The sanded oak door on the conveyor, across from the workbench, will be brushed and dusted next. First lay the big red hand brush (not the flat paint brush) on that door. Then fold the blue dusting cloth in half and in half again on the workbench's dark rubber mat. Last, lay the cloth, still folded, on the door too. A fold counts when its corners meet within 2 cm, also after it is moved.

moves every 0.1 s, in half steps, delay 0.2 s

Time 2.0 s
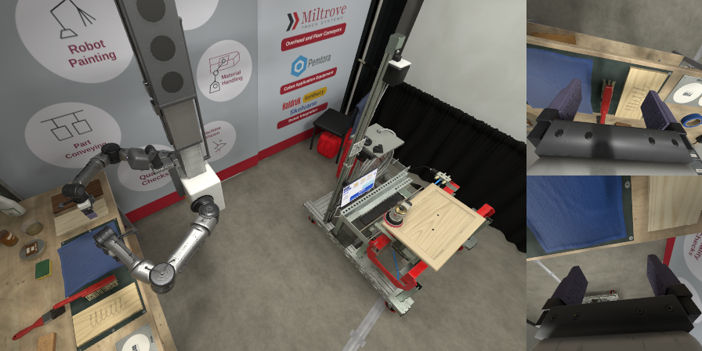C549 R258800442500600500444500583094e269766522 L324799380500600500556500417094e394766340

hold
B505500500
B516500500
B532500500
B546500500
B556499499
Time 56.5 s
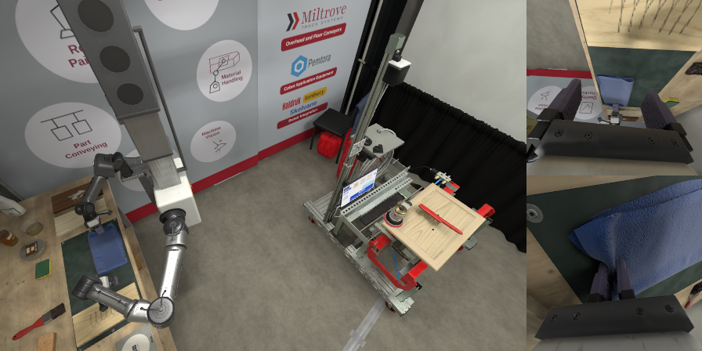C549 R250851436523592468554461425009e251797531 L313809344486594531409500458094e397781310

R527428463528500518500
R537428450531500521500
R546436437531500521500
R552444430530500522500e505434370
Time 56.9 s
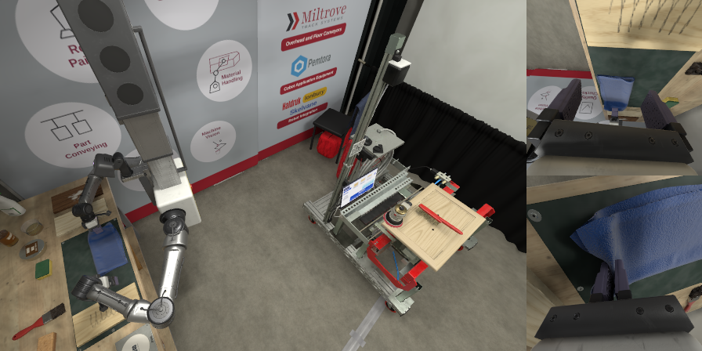C549 R253841432514597480556475421007e248788520 L313809344486594531409500458094e397781310

R551450433530500522500
R540458447523500518500
R529470463518500511500
R516486482510500507500
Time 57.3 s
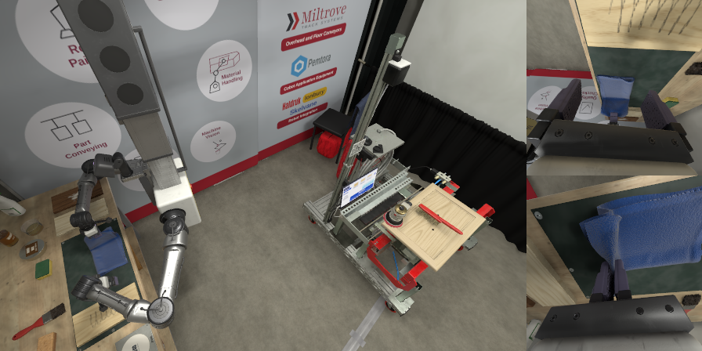C549 R264827417497600504558505419006e249774495 L313808344486594531409500458094e397780310

R506496495
hold
R498500501
hold
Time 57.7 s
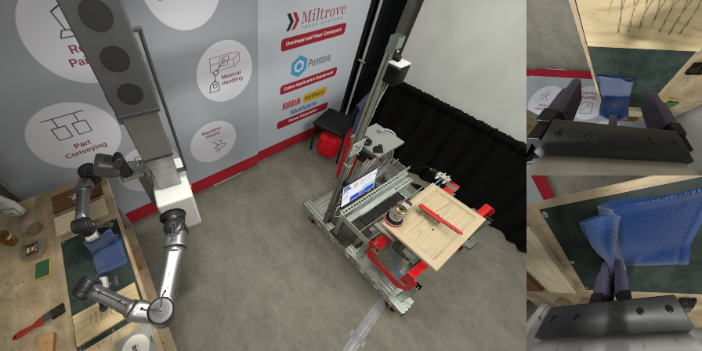C549 R269823412491599512557515420006e251770485 L313809344486594531409500458094e397781310

hold
hold
R497500499
hold
hold
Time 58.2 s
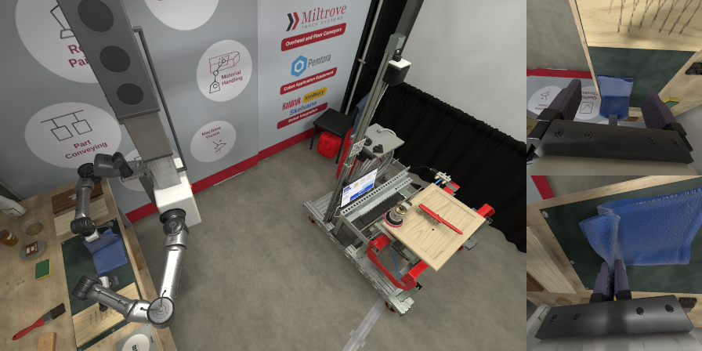C549 R268823412491599512557515420006e251770485 L313809344486594531409500458094e397781310

hold
R510506489509500505500
R522510475516500510500
R534516458523498516500
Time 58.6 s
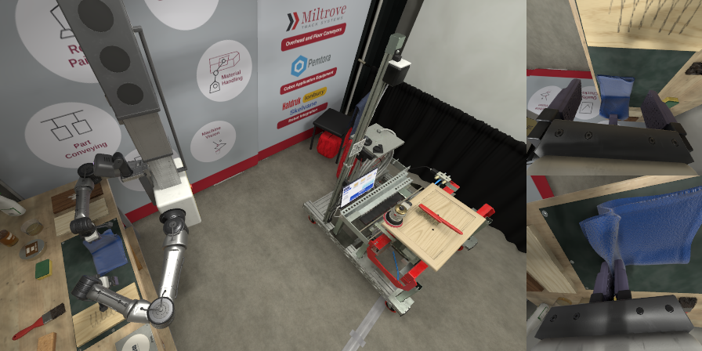C549 R268823412491599513557516420006e251770485 L313809344486594531409500458094e397781310

R539518450529498520500
R543522445530498524500e562488384
R543522445530500522500e574474387
R538528452526500519500e571490404
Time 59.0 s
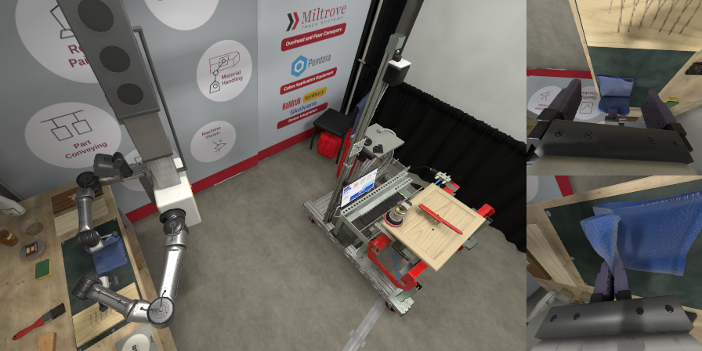C549 R275827403479593530555536425006e258770468 L313809344486594531409500458094e397781310

R532536459523500516500e563516421
R528552465e549536438
R525560469e533544461
R520560476e524544471
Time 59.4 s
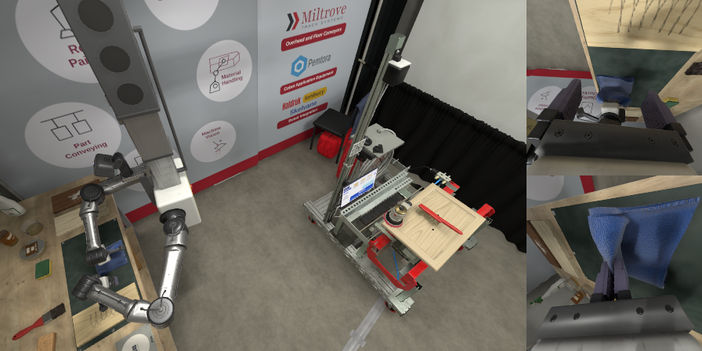C549 R283834393468583546549556433006e272769447 L313809344486594531409500458094e397781310

R514550483500498500540
R508526490500498500540
R504504494500500500540
R503492497500500500540
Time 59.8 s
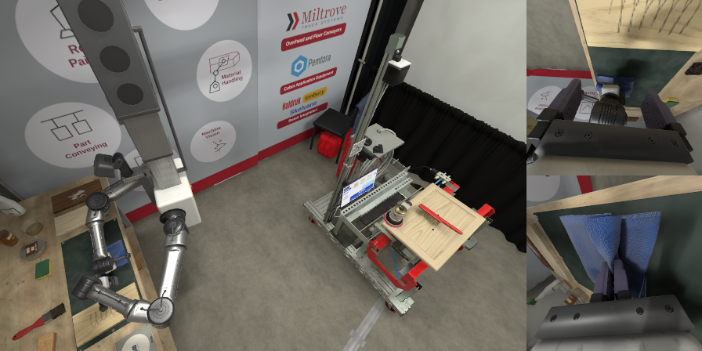C549 R287844389467583546549556434006e279778440 L313809344486594531409500458094e397781310

R503490497500500500540
R506488493500500500540
R508488488500500500540
R517480475500500500536
